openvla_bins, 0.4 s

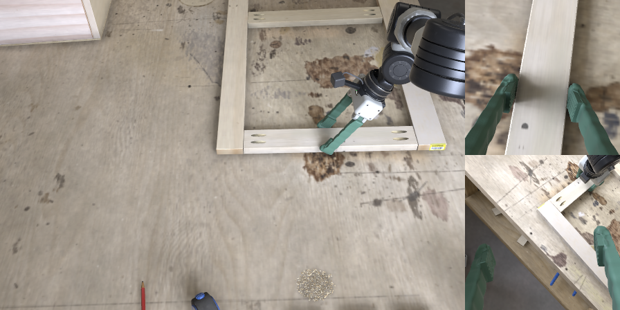R 655 -289 1082, -57 74 36, -75 -65 15, 124. L 222 -45 1265, -49 59 64, 3 -73 69, 62. Camera 920, -7 -69 -72

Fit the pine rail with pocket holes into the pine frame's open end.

128 128 128 128 128 128 255 128 128 129 129 129 127 157
